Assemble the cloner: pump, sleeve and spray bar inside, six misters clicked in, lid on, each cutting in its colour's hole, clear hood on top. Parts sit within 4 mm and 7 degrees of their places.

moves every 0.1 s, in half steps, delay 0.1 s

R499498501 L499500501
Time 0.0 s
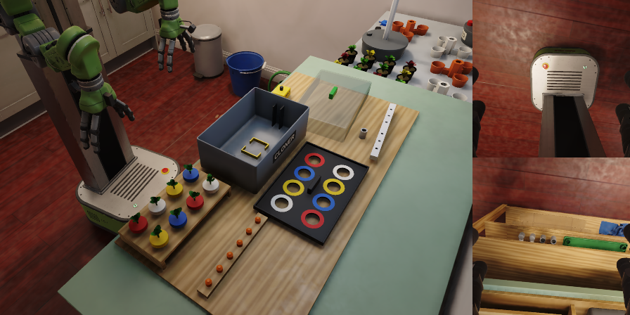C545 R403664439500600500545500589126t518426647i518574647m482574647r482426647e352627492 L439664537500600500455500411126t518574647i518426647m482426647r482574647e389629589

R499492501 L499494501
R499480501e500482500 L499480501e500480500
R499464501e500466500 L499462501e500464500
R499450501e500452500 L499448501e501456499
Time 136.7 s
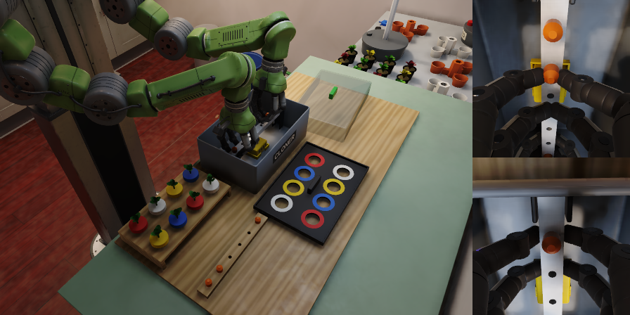C545 R493676430500600500418500557013t518486645i518515646m482515646r482486645e417625421 L513670458488598483582500443007t518511644i518488645m482496646r482505646e449624492

hold
R497508500 L497512500
R497510500 L497518500
R497514500 L497526500
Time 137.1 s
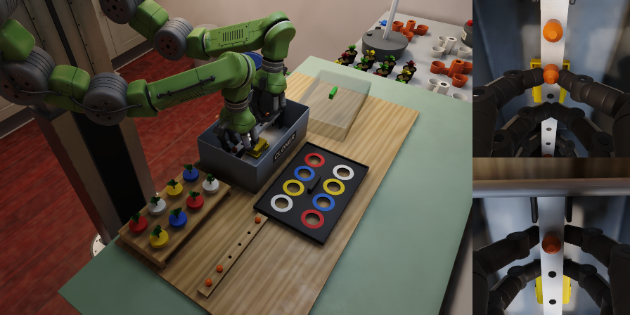C545 R493676430500600500418500557013t518486645i518515646m482515646r482486645e417625421 L513671458489598483582500443007t518511644i518488645m482496646r482505646e449624492

R497518500 L499532501
R499522499 L499536501
R499526499 L499542501
L500542500
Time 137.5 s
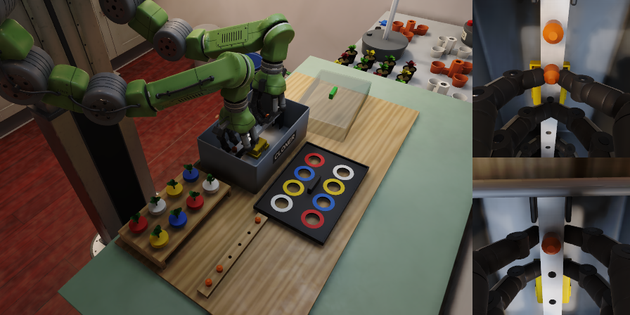C545 R493676430501600500418501557013t518486645i518515645m482515646r482486645e417625421 L513672458490598483582499443007t518512644i518489643m482496646r482505646e449625492

L500536500498500504500t501465477i500545467
R499516499 L499522501
R499508499 L499508501
R499502499 L500498500
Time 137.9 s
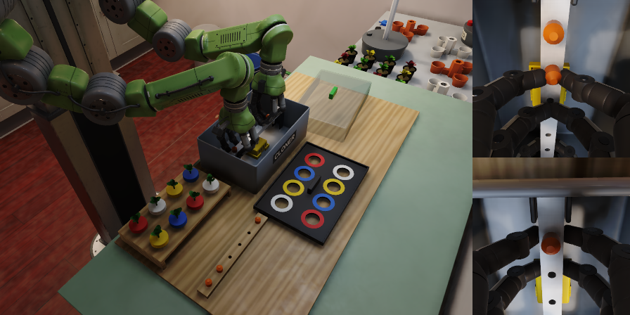C545 R493676430501600500418501557013t518486645i518515645m482515645r482486645e417625421 L513672458491598484582498443007t518512645i518490642m482496646r482505646e448625492

R497498497 L499494501
R496498498 L497494503i500546465
hold
Li500547463
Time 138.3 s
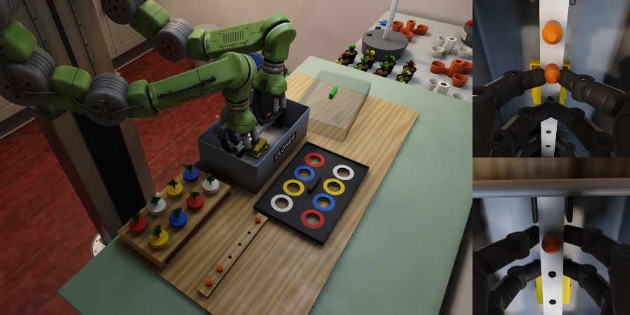C545 R493676430500600500418500557013t518486645i518515645m482515646r482486645e417625421 L513672458488598483582500443007t518512645i518489644m482496646r482505646e448625493

hold
Rt500528484i500460475m500460474r500539475 Lt500473484i500538475m500539470r500461470
R494498500t500510496i500484494m500484494r500515494 L497496500t500490496i500515494m500515492r500485492
Rt500499500i500500501m500500501r500500501 L496496501t500501500i500500501m500500501r500500501
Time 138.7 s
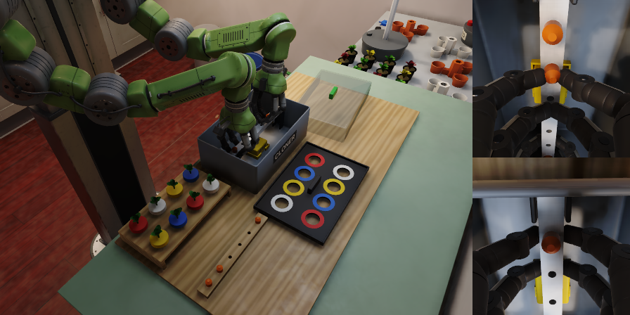C545 R493676430500600500418500557013t518486645i518515645m482515646r482486646e417625421 L513671458488598483582500443008t518512645i518489644m482496646r482505646e448624493

Rt500499500i500501500m500501500r500499500 Li500499500m500499500r500501500
R497498500t500499499i500501499m500501499r500499499 L497492500t500501499i500499499m500499499r500501499
Rt500499499i500501499m500501499r500499499 L496468493t500501499i500499499m500499499r500501499
R497494500t500496500i500504500m500505500r500496500 L495446480t500505500i500495500m500494500r500506500
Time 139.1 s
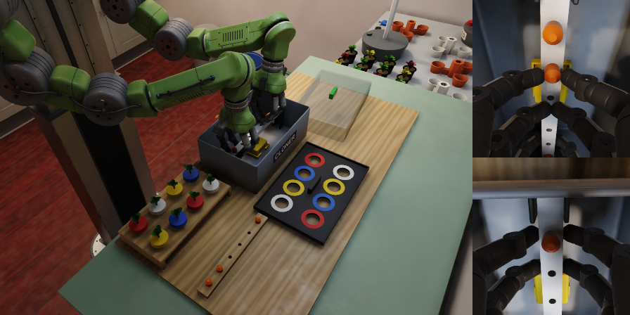C545 R493676430500600500418500558019t518483646i518518646m482517646r482483646e417625421 L513670458488598483582500443013t518515645i518486645m482493647r482508646e448624493

R496470498t500494500i500505500m500506500r500494500 L490448446t500507501i500492501m500488500r500511500
R490446493t500496501m500504500 L487464411t500505501i500494501m500489500r500510500
R477434473i500502500r500498500 L483476389t500501501i500498501m500492500r500507500
R457436449 L481482385t500498500
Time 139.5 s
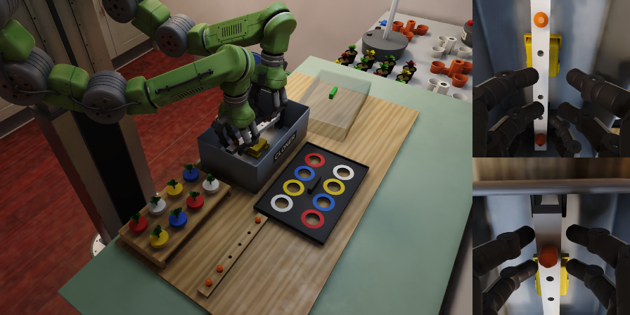C545 R492670430500600500418500558029t518478646i518522646m482522646r482478646e417623421 L511661448488598483582500443026t518521646i518480645m482484646r482516646e451620489

R442450431r500500501 L480484384t500498500i500501501
R431470422 L481486385t500499501
R427484418 L481490385
R428488416 L483494386
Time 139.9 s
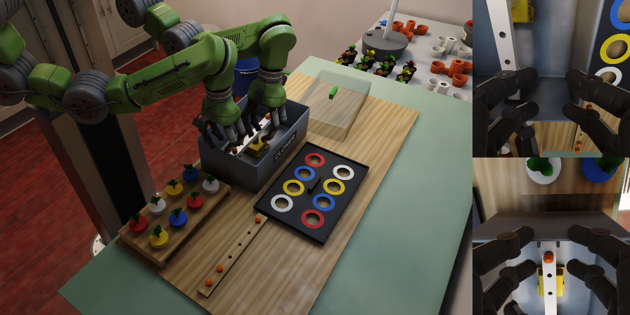C545 R482660417501600500418500558029t518478646i518523646m482523646r482477647e407620417 L508658423488598484582500443024t518520646i518480646m482480646r482519646e457620479

R428488416 L483504386
R430490418 L486516389
R437492428e455482493 L485540398
R448492439e463480496 L487560408
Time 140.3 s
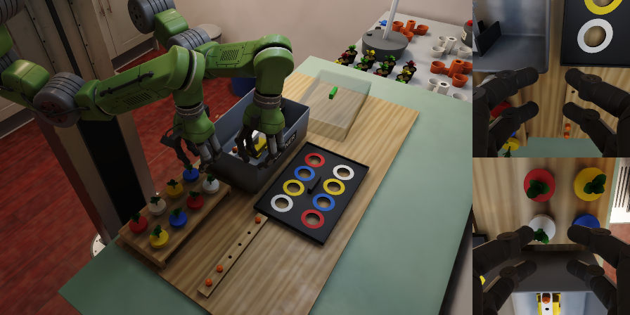C545 R467657399501600501418500558029t518478646i518523646m482523646r482477647e395619413 L505659400488598484582501443023t518520647i518481646m482480646r482519646e463619465

R464496462 L488578420
R483498483 L490586432
L494582448
R499500501 L495570463
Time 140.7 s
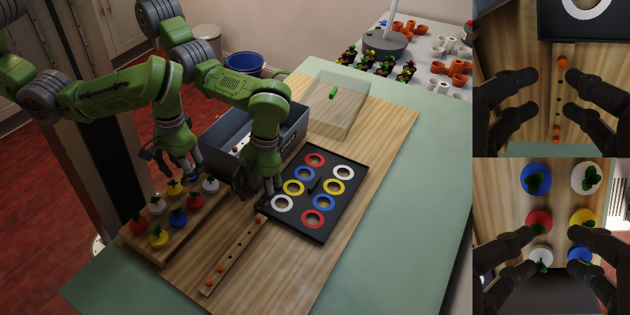C545 R460656390501600501418500558029t518478646i518523646m482523646r482477647e389616413 L502674382488598484582501442023t518520647i518481646m482480646r482519646e465621454

L498554480
L499540496
L500526503
L500516506
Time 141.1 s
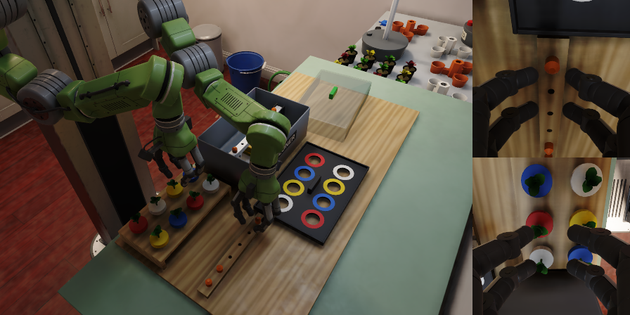C545 R460656390500600500418500558029t518478646i518523646m482523646r482477647e389616413 L502685376488598484582501443023t518520647i518481646m482480646r482519646e466622451

L501508504
L500504503
hold
hold
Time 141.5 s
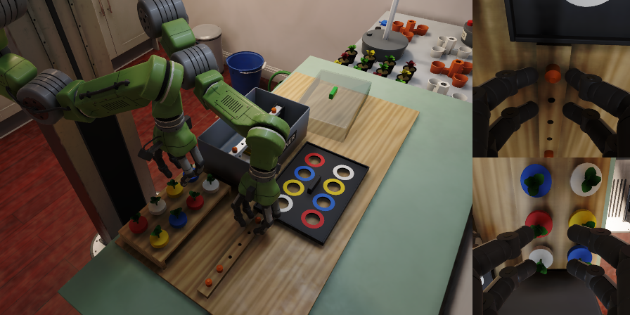C545 R460656390500600500418500558029t518478646i518523646m482523646r482477647e389616413 L502688377488598483582500443023t518520647i518481646m482480646r482519646e466622451

hold
hold
R498500504 L500498503
L501498504
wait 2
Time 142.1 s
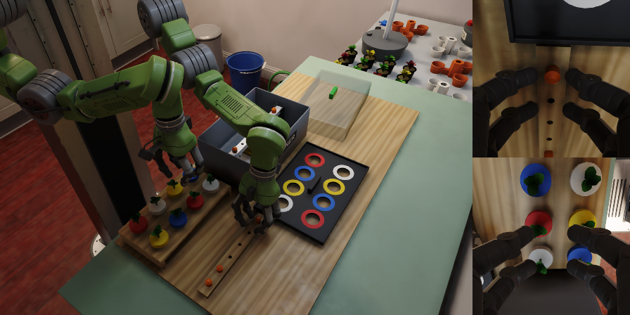C545 R460656390500600500418500558029t518478646i518523646m482523646r482477647e389616413 L502688377488598483582500443023t518520647i518481646m482480646r482519646e466622451

hold
Lt500494499i500505500m500504500r500496500
hold
Lt500495500i500505500m500504500r500496500
Lt500496500i500505500m500504500r500496500
Lt500498500i500500499m500504500r500496500
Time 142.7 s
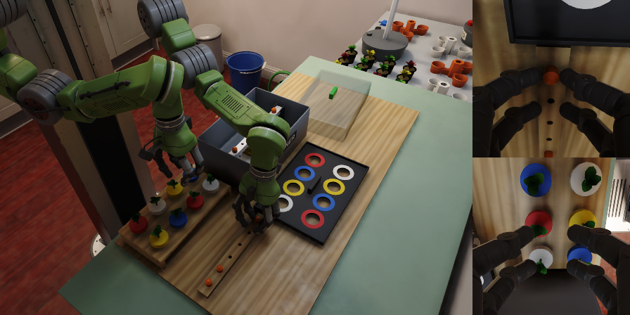C545 R460656390500600500418500558029t518478646i518523646m482523646r482477647e389616413 L502688377488598483582500443014t518514646i518484647m482484646r482516646e466623451

Lt500501499i500500499m500504500r500496500
Lm500505500r500496500
Lt500501500r500496500
Lt500501500m500505500r500496500
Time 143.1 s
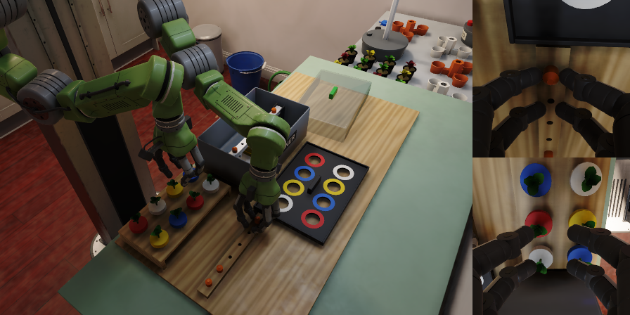C545 R460657390500600500418500558029t518478646i518523646m482523646r482477647e389616413 L502688377488598483582500443015t518515646i518484646m482488646r482511646e466623451

Li500499500m500505500r500496500
Lt500501500m500505500r500496500
Lt500499500i500502500m500502499r500498499
Lt500495499i500507498m500506497r500494497
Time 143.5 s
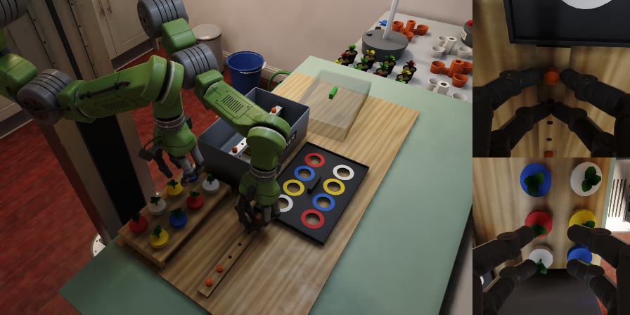C545 R460656390500600500418500558029t518478646i518523646m482523646r482477647e389616413 L502688377488598483582500443016t518516646i518484646m482493647r482508647e466623451

Lt500496501i500504501m500502500r500497500
Lt500501500i500499500m500500501r500499500
Lt500498499i500505498m500505498r500495498
Lt500497498i500507497m500507496r500494497
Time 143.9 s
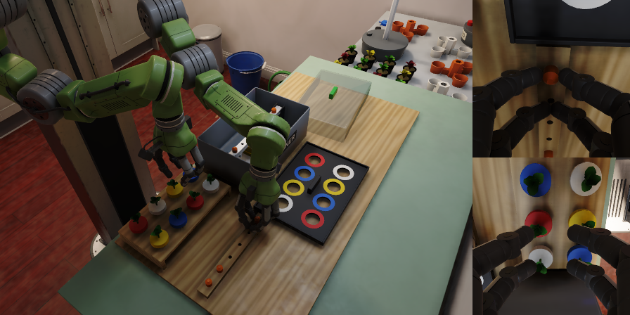C545 R460656390500600500418500558029t518478646i518523646m482523646r482477647e389616413 L502688377488598483582500443013t518514647i518484647m482493647r482507647e466622451

hold
L498484504t500497499m500507497r500494497
L500460508
Re501502499 L499438523e497490514
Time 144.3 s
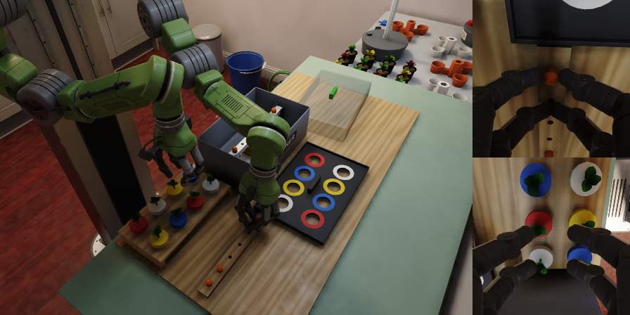C545 R460657390500600500418500558029t518478646i518523646m482523646r482477647e389616413 L502687377488598483582500443012t518513646i518486646m482494646r482506646e466623451

L500424544i500505499
L501416562i500505498
L503418569
R510498516 L504420574t500496499
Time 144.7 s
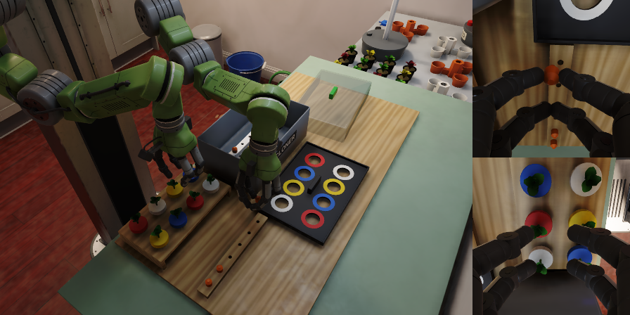C545 R460657390500600500418500558029t518478646i518523646m482523646r482477647e389616413 L503673385489598482582499443012t518513646i518486646m482494646r482506646e464622457

R527502535 L505428578
R545504556 L505448586
R558506572 L506476596
R566506584 L506500605
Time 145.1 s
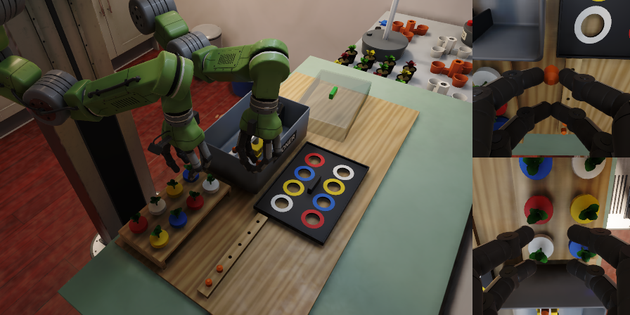C545 R465657397500600500418500558029t518478646i518523646m482523646r482477647e393617413 L504658401489598482582499443011t518513646i518486646m482494646r482506646e462621467

R567506588 L506510608
R567508588 L506514608
R567510585 L506516608
R563524581 L505518606
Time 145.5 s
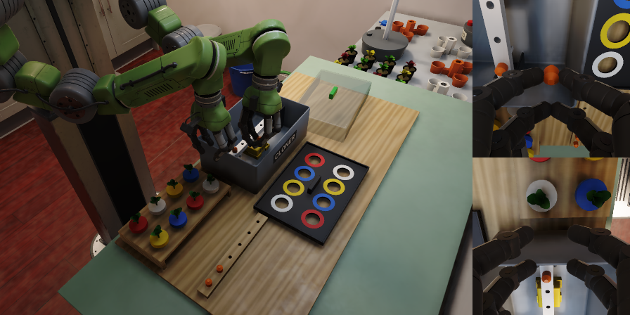C545 R479659414499600500418500557029t518478646i518523646m482523646r482477647e406618416 L505659422489598482582499443011t518513646i518486646m482494646r482506646e456623480

R558542572 L505518606
R543558553 L503520596
R522568529500502497500 L504520582
R505560511 L500518555
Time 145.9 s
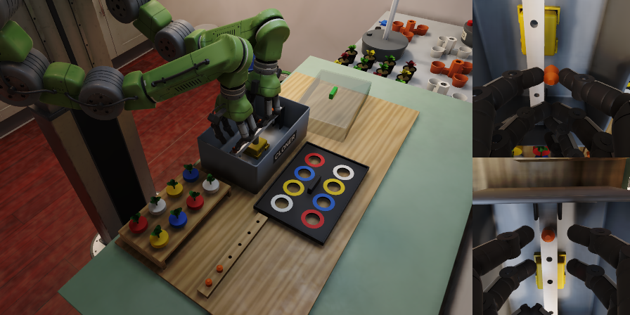C545 R492667429499600500418499557029t518478646i518523646m482523646r482477647e417621421 L507663444488598482582499443011t518513646i518486646m482494646r482506646e449624490

R497536500 L497514525i500504499m500506498r500495498
R497512497 L497508506t500497499i500503499m500505498
hold
hold
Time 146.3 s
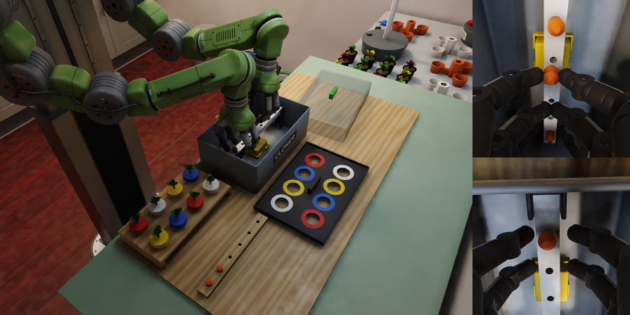C545 R493676430500600499419500558029t518478646i518523646m482523646r482477647e417625422 L507666451488598482582500443012t518513646i518486646m482494647r482506646e446625492

hold
hold
hold
L496498498
